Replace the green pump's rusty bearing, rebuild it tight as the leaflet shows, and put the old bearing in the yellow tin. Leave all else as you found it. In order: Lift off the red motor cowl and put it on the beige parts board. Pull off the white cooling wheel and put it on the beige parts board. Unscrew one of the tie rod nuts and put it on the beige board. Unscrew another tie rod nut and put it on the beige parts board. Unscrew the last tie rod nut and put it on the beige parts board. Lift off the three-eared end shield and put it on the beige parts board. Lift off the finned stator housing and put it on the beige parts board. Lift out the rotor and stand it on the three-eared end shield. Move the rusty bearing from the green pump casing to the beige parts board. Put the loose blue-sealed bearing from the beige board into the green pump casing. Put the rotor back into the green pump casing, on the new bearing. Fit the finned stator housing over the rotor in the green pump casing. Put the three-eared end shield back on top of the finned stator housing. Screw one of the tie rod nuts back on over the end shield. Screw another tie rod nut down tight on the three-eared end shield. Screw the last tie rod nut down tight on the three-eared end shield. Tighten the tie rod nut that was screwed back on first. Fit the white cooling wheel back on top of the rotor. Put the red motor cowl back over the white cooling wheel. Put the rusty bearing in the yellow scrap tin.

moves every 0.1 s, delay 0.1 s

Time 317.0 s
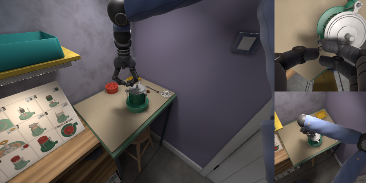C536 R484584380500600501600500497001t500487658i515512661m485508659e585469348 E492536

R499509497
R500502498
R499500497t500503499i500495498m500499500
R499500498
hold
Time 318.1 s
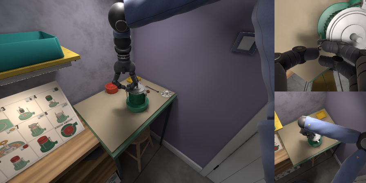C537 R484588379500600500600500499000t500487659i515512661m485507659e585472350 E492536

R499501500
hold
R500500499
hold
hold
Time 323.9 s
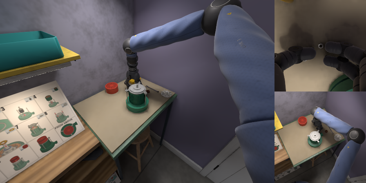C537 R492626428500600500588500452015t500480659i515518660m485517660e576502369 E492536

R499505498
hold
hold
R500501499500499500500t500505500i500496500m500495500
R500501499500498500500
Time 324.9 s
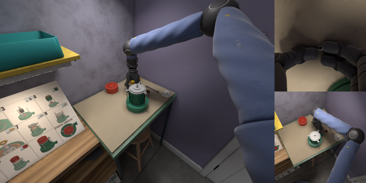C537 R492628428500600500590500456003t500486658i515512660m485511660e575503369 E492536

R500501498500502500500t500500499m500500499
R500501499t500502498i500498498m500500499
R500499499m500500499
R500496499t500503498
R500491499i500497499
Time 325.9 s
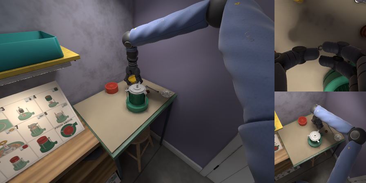C537 R492613427500600500592500461001t500487658i515512660m485508659e576493365 E492536

R494446470500490500500
R492457456499490500500e509471481
R491468446499490499500e509475482
R489477440499491499500e510481484
R488482438499491500500e511485486
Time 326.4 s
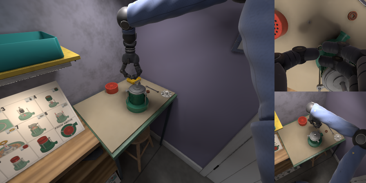C537 R489588410500600501598500478000t500487658i515512660m485507659e581476354 E492536

R488484437499491500500
R489489439498491500500
R492503456498492500500
R495516476498494500500
R497516490498496500500
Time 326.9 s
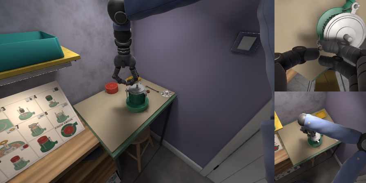C536 R484582381500600502600500494000t500487658i515512660m485507659e585469348 E492536

R498509496
R499503497
R499501497
hold
hold
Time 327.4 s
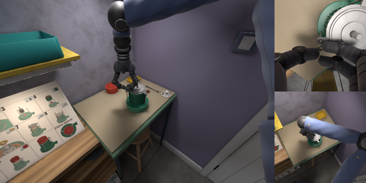C537 R484587378500600500600500498000t500487658i515512660m485507659e585472350 E492536

hold
R500501503
R500502506e498501501
R500502505
R499501501
R499501499t500503499i500495498
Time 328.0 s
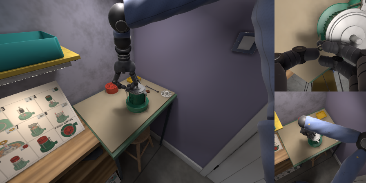C537 R484589380500600499600500498000t500487658i515512660m485507659e585472350 E492536

R499501499
hold
hold
hold
R499500498
R499501498
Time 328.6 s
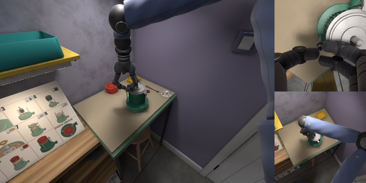C537 R484589380500600500600500498000t500487659i515512660m485507659e585472350 E492536

hold
hold
R499499499
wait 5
R499499499
hold
hold
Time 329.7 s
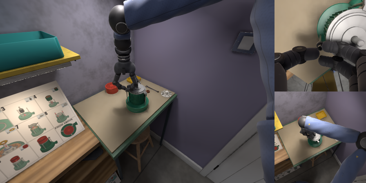C537 R484590380500600500600500498000t500487659i515512660m485507659e585473351 E492536

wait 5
R499499498
hold
hold
R499500499
hold
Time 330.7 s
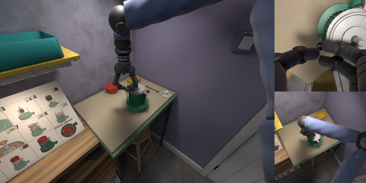C537 R484590380500600500600500498000t500487659i515512660m485507659e585473351 E492536

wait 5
R499500499
hold
hold
hold
R499500498
hold
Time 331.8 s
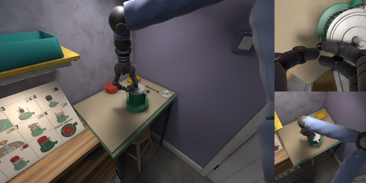C537 R484591380500600500600500498000t500487659i515512660m485507659e584473351 E492536

hold
R500499499
hold
R499499499
hold
R499499499
R499500499
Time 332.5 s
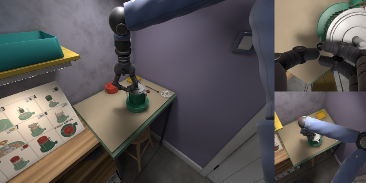C537 R484591380500600500600500498000t500487659i515512660m485507659e584473351 E492536

R499501499
R499501499
R499499499
hold
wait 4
R499499499500504500500
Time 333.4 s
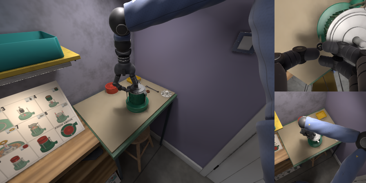C537 R484592380500600500600500498000t500487659i515512660m485507659e584474351 E492536

R498499499501521500500t500505497i500493496m500498499
R496499500501539500500t500506497i500492496m500497499
R496499500500548500500e499511508
R496499501500550500500m500498499
R497499501500550500500t500506496
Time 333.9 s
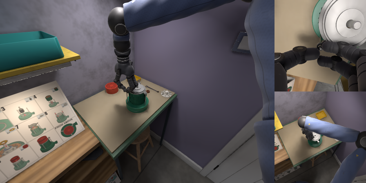C537 R483592380500600500582500443000t500488659i515513661m485505658e585477353 E492536

R497499502500549500500i500491495e501513508
R498499502500549500500
R498499502500550500500
R499499502500550500500e501511507
R500499502500550500500
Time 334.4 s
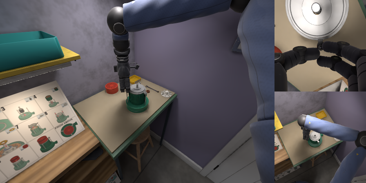C537 R482592382500600500504500400000t500488659i515513661m485504658e585483357 E492536

R500499502500550500500
R501499502500550500500e502511505
R501499501500549499500
R502499501500548499500e500495497
R502499501500547500500e501493496
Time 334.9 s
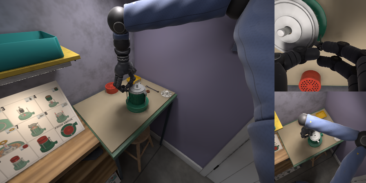C537 R483592384500600500422500437000t500488659i515513660m485504658e586488360 E492536

R502498500501547500500
R502499500500548500500e505510504
R502499499500548500500
R502499499500546500500e502495497
R502499498500545500500e502491495
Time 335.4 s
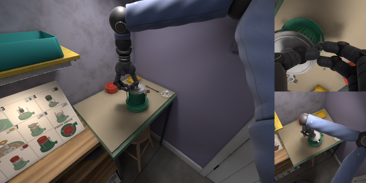C537 R484591384500600500402500521000t500488659i515513660m485504658e588489360 E492536

R502499497501545499500
R502499497501546500500e505509503
R501499497500538500500
R500499498500520500500
R499499499500506500500
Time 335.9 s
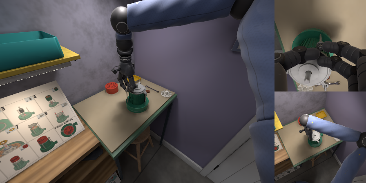C537 R486591383500600500443500582000t500488659i515513660m485504658e589488359 E492536

hold
hold
R499498499t500504499i500495498e499495498
R499497499500497500500t500501500i500499500e497486493
R499498498500483500500t500499500i500501500m500501500e496482490
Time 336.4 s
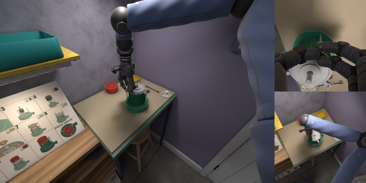C537 R486592383500600500444500583000t500488659i515512661m485504658e589488359 E492536

R499498496500468500500t500497499i500503500m500503500
R500498495500459500500t500495499i500504499m500505500e499491494
R501499496500455500500t500495500i500505499m500509501e499491494
R500499496500452500500i500502499m500509501e499491495
R499499496500450500500m500507502e498492495
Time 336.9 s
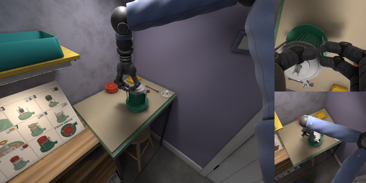C537 R486591382500600500405500531009t500483658i515518660m485511658e588480355 E492536

R500498497500450500500i500499500e498491494
R500499498500450500500
R500499498500452500500m500502501e498492495
R501501499499452500500
R501500501499453501500t500497501e502500500
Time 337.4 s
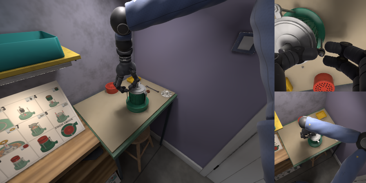C537 R486591381501600501418501443011t500483658i515517660m485517660e586474351 E492536

R499499500499454501500
R498499500500455500500
R498498501500454500500
R499498502500453500500e496491494
R499498502500452500500t500501500
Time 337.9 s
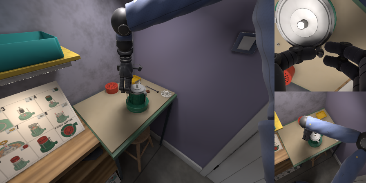C537 R486592382500600500490500401013t500481659i515517660m485517660e585472350 E492536

R498499502500452500500
R497499502500451500500e493490493
R498499502500451500500
R497498501500450500500e491489492
R496498501500450500500
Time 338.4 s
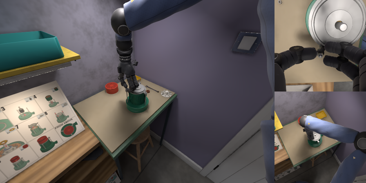C537 R485591384501600500572499431012t500482659i515517660m485517660e580465345 E492536

R496499500500450500500e490489492
R496499499500450501500e490489492
R496498499500450501500e490489492
R497499499500450500500e490490493
R496499498500451500500
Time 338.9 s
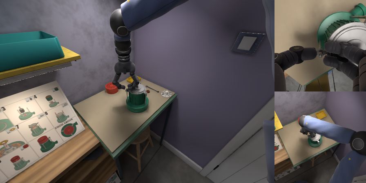C537 R484591384501600500598500518012t500482659i515517660m485517660e574458340 E492536

R496499497500450500500e489489490
R496500496500449501500e488489489
R497499496500448500500
R498499495500448500500
R498499496500454500500
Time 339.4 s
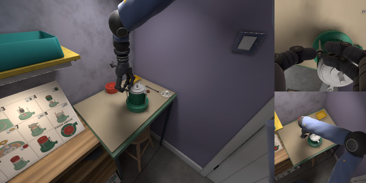C537 R482592383501600500542500591012t500482659i515517660m485517660e567451334 E492536

R499499497500474500500
hold
hold
R499499499500502500500t500501500i500498500m500498500
R499499499500502500500t500505500i500495500m500495500
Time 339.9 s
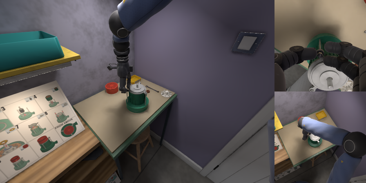C537 R482592382500600500511500599012t500482659i515517660m485517660e565448331 E492536

hold
R499498499500499500500t500504500i500495500m500495500
R499498499500500500500t500501500i500495500m500495500
R499499499500505500500t500499500i500495500m500500499
R500499500500522500500t500501498i500500499m500498498e515517518
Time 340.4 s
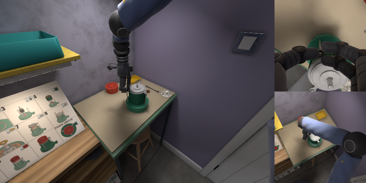C537 R482592382500600500513500599002t500486659i515510660m485512661e565449331 E492536

R500499501500540500500t500504497i500499498m500496497
R502500502500549500500t500506496i500498497m500493496
R501499502501551499500t500506497i500497498m500494497
R501499502501551499500t500507497i500497499
R501499501501551499500m500493497e508514512
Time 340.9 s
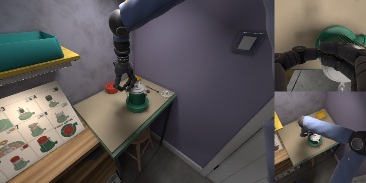C537 R483592384501600500579499561000t500487658i515507657m485512660e573457339 E492536

R502499501501550500500
R502500500501550500500t500507496i500499500m500492497e509513510
R503500499501550500500i500499500m500491496
R503500499501549499500
R503500498500549499500e507513510
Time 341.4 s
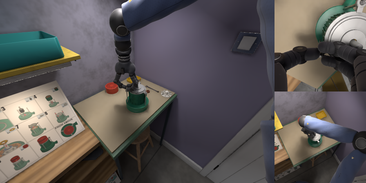C537 R484591384501600501596499472000t500488658i515505657m485513661e578463345 E492536

R502500497501549500500
R502500497501548500500e507512508
R501500496501548500500
R501500496501548499500
R500500495501548499500e504511508
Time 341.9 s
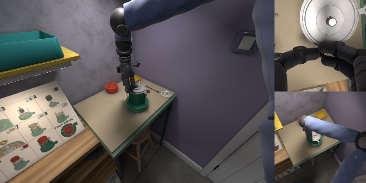C537 R486591383502600501537500407000t500488658i515505657m485513661e582470349 E492536

R500500495501547500500e501504503
R499500496501545500500e500502502
R499500496501543500500e500506504
R498500496501544500500e501510507
R497500496501547500500e501511508
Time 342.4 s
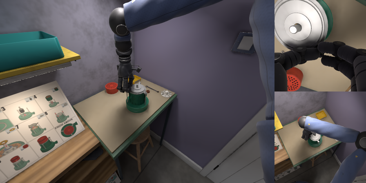C537 R486592381502600501455502411000t500488658i515505657m485513661e584472351 E492536

R497500496502548499500e500511508
R496500497502548499500e499512508
R496500497502548500500e499512508
R496500498502548500500e500511508
R495500498501548500500e498511508
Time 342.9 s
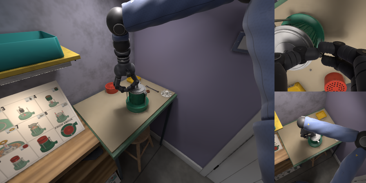C537 R485592380503600502402504480000t500488658i515505657m485513661e584477354 E492536

R495500499502548500500e498512508
R495500500502549500500e499512508
R496500500502541500500e499510507
R497500500501522500500e499506504
hold
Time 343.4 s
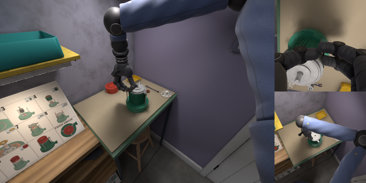C537 R483592380504600501418503558000t500488658i515505657m485513661e583482358 E492536

R499500499500500500500
hold
Rt500504498m500494498
R499499499t500501500m500499500e499496498
R499498499500493500500t500499500i500501500m500501500e497485492
R500498499499477500500t500497500i500503500m500503500e497482489
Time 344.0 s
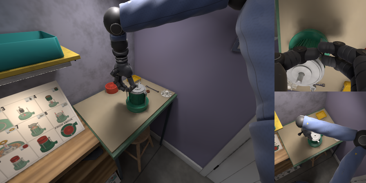C537 R483592380504600501419503559000t500488659i515505657m485513661e583482357 E492536

R502498498498464500500t500496500i500505500m500505500
R503499498498457499500t500495500i500508501m500505500e500491493
R503498499498454499500i500508502m500502500
R502498499498452499500i500507502m500500499e499490493
R502498500498451500500
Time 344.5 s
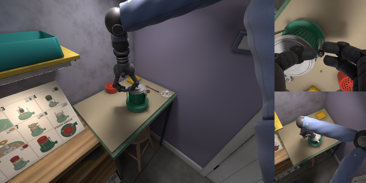C537 R484591380504600501401504490011t500482659i515513658m485517661e581474352 E492536

R502499500498452500500e500491494
R502499501498454500500i500501501e501497498
R501498501499456499500i500501501
R501499501499456499500
R500498502498454499500
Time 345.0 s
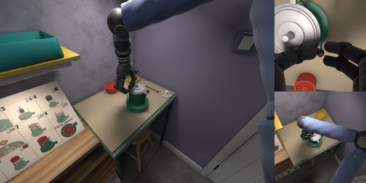C537 R486592381504600501443503418013t500481659i515516660m485517660e581470349 E492536

R500498502498453499500e496492494
R499499502498452500500
R499498502498452500500e494490493
R499499503498452499500
R497498502499451499500
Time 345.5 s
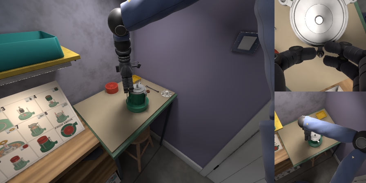C537 R486591383504600501528499404013t500481659i515516660m485517660e578465346 E492536

R496499501499451500500e492490492
R497499501498452500500e491489491
R497498500498452500500
R496499500498451499500
R496499499498450499500e487489492
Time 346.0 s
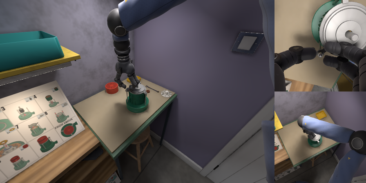C537 R484591384504600501593497464013t500481659i515517660m485517660e573459341 E492536

R496499499498450500500e487488490
R496498498498450500500
R496499498498449500500
R496499497498449500500
R497500496498449499500e486489489
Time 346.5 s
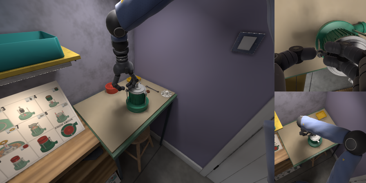C537 R483592384504600501584496554013t500481659i515517660m485517660e566452335 E492536

R498500496498450499500e485488487
R497499496498450500500e486489488
R498498496498456500500
R499498498499475500500
R499499499500492500500
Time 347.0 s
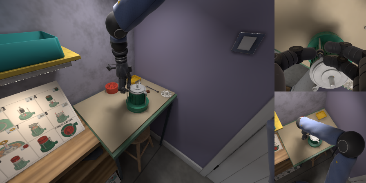C537 R482592382504600501513498599013t500481659i515517660m485517660e559446328 E492536

hold
hold
R499499498500502500500t500506500i500495500m500495500e505505506
R499499498500503500500e508508509
R500499499500501500500i500495500m500495500e508509510
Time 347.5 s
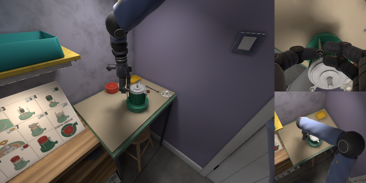C537 R482592382504600501512499599008t500484659i515515660m485515660e559446328 E492536

R499499499500499500500t500504500i500495500m500495500e507508509
R499499499500500500500t500499500i500495500m500498500e504506507
R499499499501505500500t500500499i500499499m500499499
R499499500502522500500t500503497i500499498m500497497
R500499501502540500500t500506496i500498498m500495497
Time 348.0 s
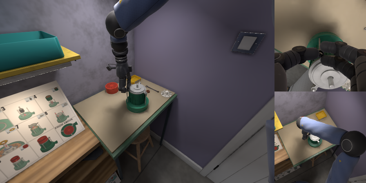C537 R482592382504600502519498598001t500487659i515509660m485512661e562448331 E492536

R501499502502549500500t500506496i500497498m500493496
R501499502502551500500t500507496i500497498e509514514
R502499501502551500500i500497499m500492496
R502499501503550500500
R502499500503550500500e510513512
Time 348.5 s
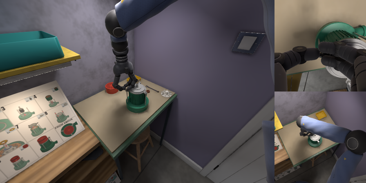C537 R483592384505600501589495545000t500488658i515505657m485513661e568455338 E492536

R503499499503550500500m500491496
R503499499503550500500
R503499498503550500500e509513511
R502499497503551500500
R502499497503550500500e507512510
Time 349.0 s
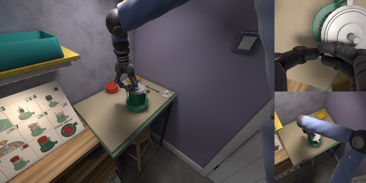C537 R485592384505600502589496454000t500488659i515504657m485512661e574461343 E492536

R502500496503549500500
R501500496503548500500e507512509
R500500496503548501500e506512508
R500500495503548500500e506512509
R499500495503546500500e504512509
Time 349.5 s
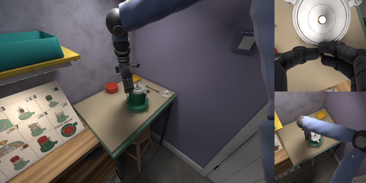C537 R486592382506600502518501402000t500488659i515504657m485513661e578467347 E492536

R499500496503544500500e501506505
R498500496503544500500e500502502
R498500496503545500500e500506505
R497500496503547501500e502510507
R497500496504548501500
